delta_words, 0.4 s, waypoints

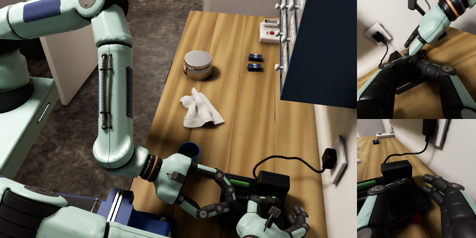R 242 759 433, 55 42 72, 77 6 -63, 27, tips 0 -25 176, 15 24 178, -15 24 178. L 103 730 439, 89 39 -21, -38 41 -83, 0, tips 0 10 176, 15 -3 175, -15 -16 179. Camera 805, -1 72 70, 100 1 0

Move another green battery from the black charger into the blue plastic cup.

R left 1 down 10 tipnear 1 open 2t500498501i500501500m500500500 L right 2 up 9 near 1 tipaway 0t500490496i500502499m500513495
